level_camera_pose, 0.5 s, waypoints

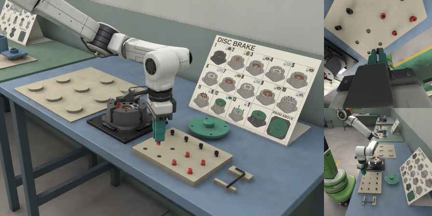R 6 561 976, 0 100 0, 28 0 -96, 10. Base. Camera 641, 1 43 90, 100 -3 0
R502640494500600500528500404010 B500500500

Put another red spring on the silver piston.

R491628516500600500528500404000 B499500500
